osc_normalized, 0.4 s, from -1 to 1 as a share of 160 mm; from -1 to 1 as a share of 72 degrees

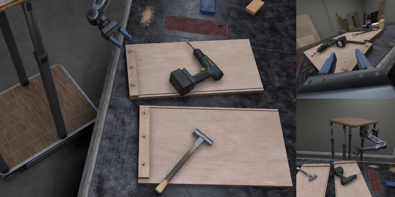R 467 -415 118, 18 -98 -5, -98 -18 -5, 60. Camera -333 -1556 1728, 36 41 -84, 80 -60 4

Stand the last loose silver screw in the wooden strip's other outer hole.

[-0.052, 0.019, 0.043, 0.000, 0.000, 0.000, -0.28]
